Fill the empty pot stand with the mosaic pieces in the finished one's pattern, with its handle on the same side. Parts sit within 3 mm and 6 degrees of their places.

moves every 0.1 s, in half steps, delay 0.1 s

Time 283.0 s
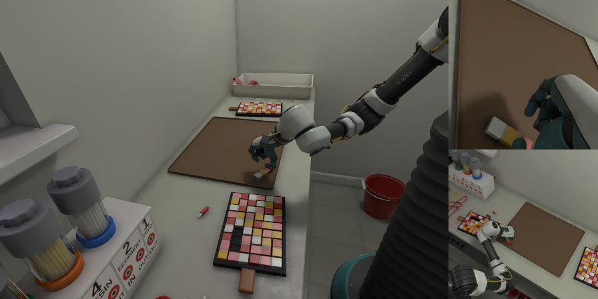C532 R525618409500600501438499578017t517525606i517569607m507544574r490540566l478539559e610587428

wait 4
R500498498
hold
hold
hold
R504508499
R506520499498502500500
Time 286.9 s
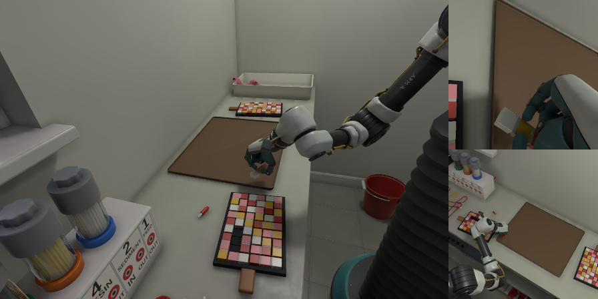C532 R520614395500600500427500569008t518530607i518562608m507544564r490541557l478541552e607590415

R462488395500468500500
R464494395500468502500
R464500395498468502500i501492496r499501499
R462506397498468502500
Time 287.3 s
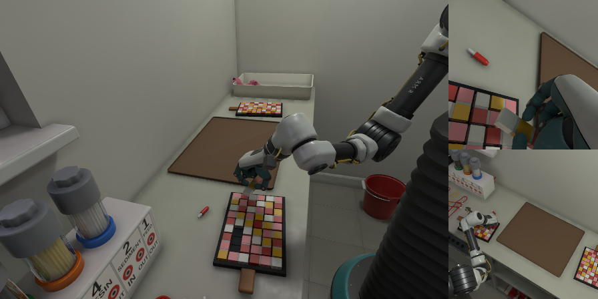C532 R512612374500600500414500551008t518530607i518562608m507545563r490542556l478542551e603590395

R464512399498468502500
R464518397498468502500
R469518406498470502500
R474516423498476502500
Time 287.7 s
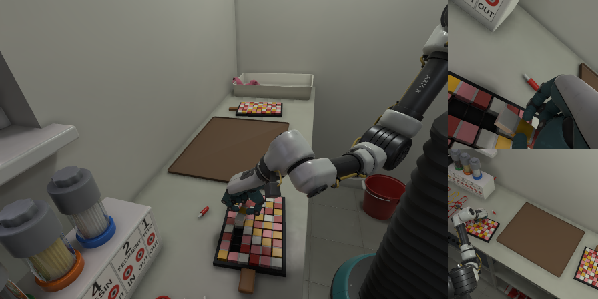C532 R504616354500600499405501531009t518530607i518562608m507545563r489543556l478542551e600586380

R481512444500482502500
R490508464500488502500
R495502481
hold
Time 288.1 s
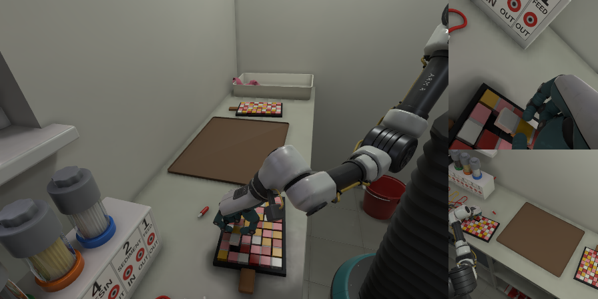C532 R500619343500600499402500519009t518530607i518562608m507545563r489543556l478542551e597582373

hold
hold
Rt499505497
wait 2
R504496501
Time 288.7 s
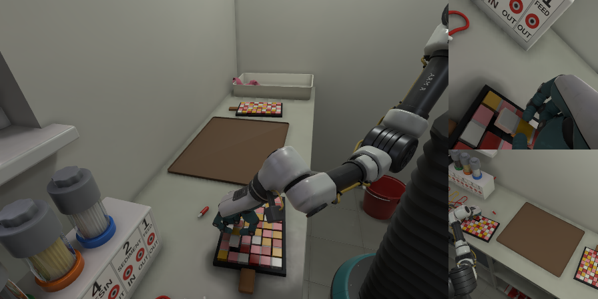C532 R500619343499600498402500519008t518530607i518562608m507545563r489543556l478542551e597582372

hold
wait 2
R500506500500498500500
R500514502500496500500
R500518502
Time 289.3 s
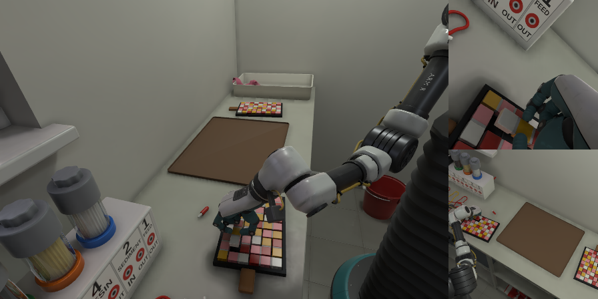C532 R500619343500600498402500519008t518530607i518562608m507545563r489543556l478542551e597582373

R502516500
R502514500
R502510498
R502506500
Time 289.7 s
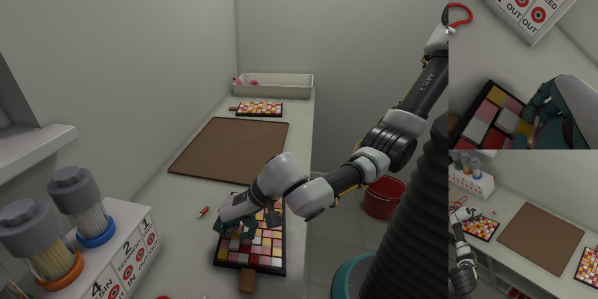C532 R500623343500600498402500518008t518530607i518562608m507545563r489543556l478542551e597582373

R502502500t499504498i501494497
R502500500t500501499i501498499
Rt500499500i500501500
Rt500497500i499503500
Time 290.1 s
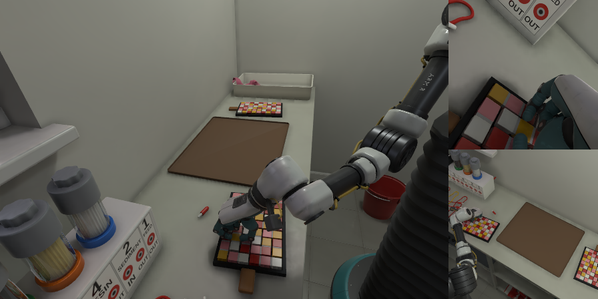C532 R500625343500600498402500518009t517530607i518562608m507545563r489543556l478542551e597582373

hold
Rt500497500
Ri500502500
hold
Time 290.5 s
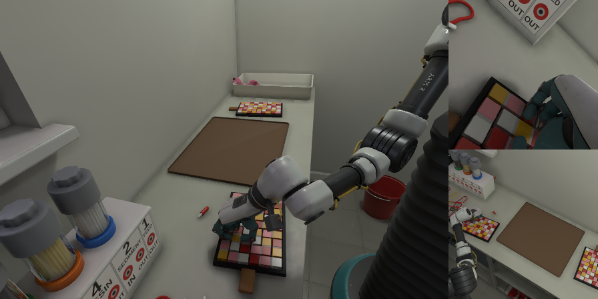C532 R500625343500600498402500518013t518527607i518565608m507545563r489543556l478542551e597582373

Ri500502501
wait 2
R502486498t500501500i499501501
R504476501
R506464501500498500500m500499502r500499502l500499501
R511462506t499495500i499506499m500499506r500499504l501498503
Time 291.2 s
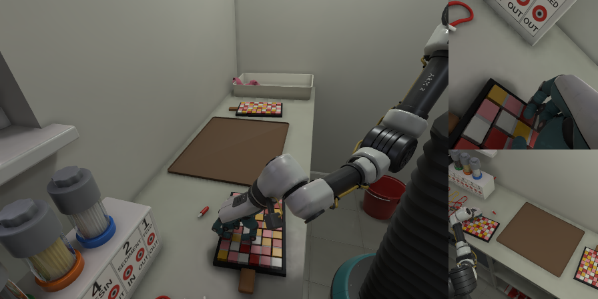C532 R500622343500600498402500518014t518527607i517567609m507545563r489543556l478542551e597582373

R520458511502496500500t498486505i498517506l501497504
R533458520502496500500t498483513i498524516m500500506r500499506l501499505
R550454528502492500500t499476516i499525515m500500506
R565450537500490498500t501481512i500515508r500499505l501499503
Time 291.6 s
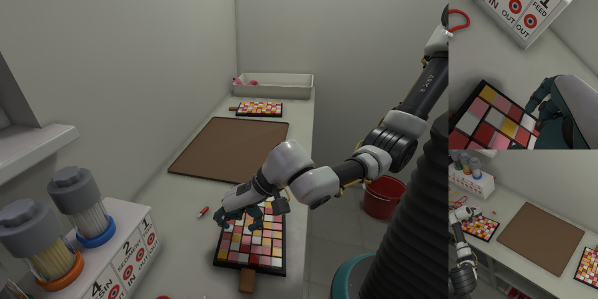C532 R503616345499600499401500516034t516515613i515583617m507544569r490541561l479539555e599584375

R572446542500488498500t502488505r500500502l500500502
R574442542502488498500t499497501r500500502l500500502
R576440543502488500500t498498500
R578440545500488500500
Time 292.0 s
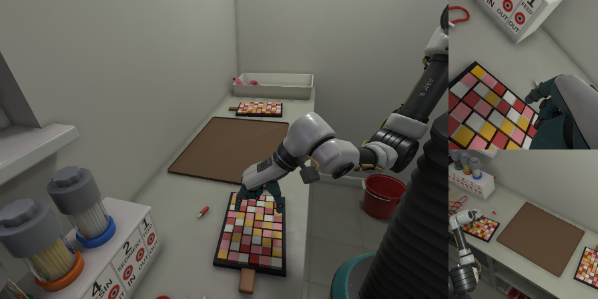C532 R516606353500600499400500508060t517497625i515598625m507544574r490540565l478539559e607590382

R580450545500488498500
R578460545502488498500
R569472539502488498500
R558480532502490498500
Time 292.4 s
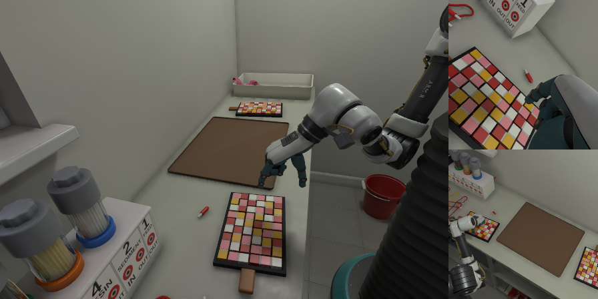C532 R532596363500600500400500500061t515495625i515598625m507544574r490540566l478539559e614594391

R539486521500494498500
R524490512
R511494506500498500500
hold
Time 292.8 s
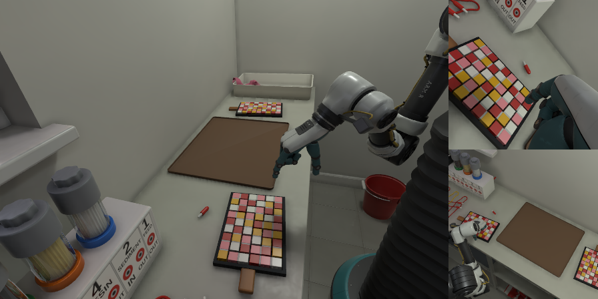C532 R540593368500600500400500495061t515495625i515598625m507544574r490540566l478539559e619595397

R502498498
hold
hold
hold
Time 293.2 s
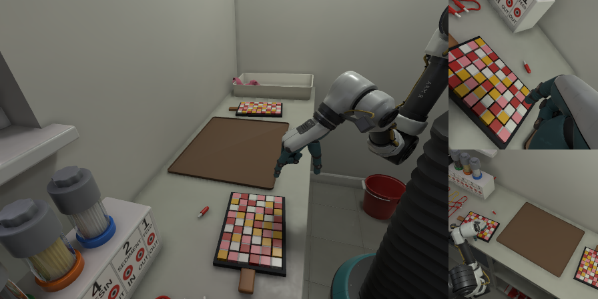C532 R541593368500600500400500494061t515495625i515598625m507544574r490540566l478539559e619596398

hold
R501498496
hold
hold
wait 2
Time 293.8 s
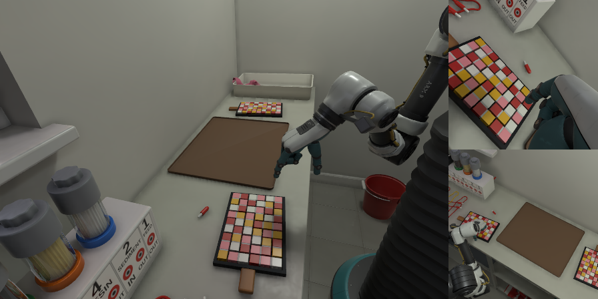C532 R540593368500600500400500494061t515495625i515598625m507544574r490540566l478539559e619596397

hold
hold
hold
hold
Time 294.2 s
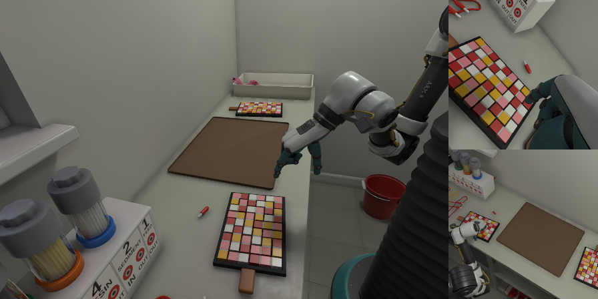C532 R540593368500600500400500494061t515495625i515598625m507544574r490540566l478539559e619596397

hold
hold
hold
hold
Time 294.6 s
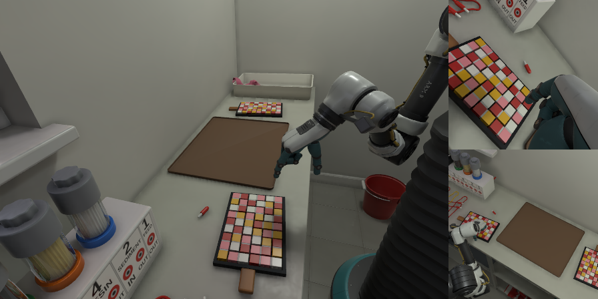C532 R540593368500600500400500494061t515495625i515598625m507544574r490540566l478539559e619596397

done
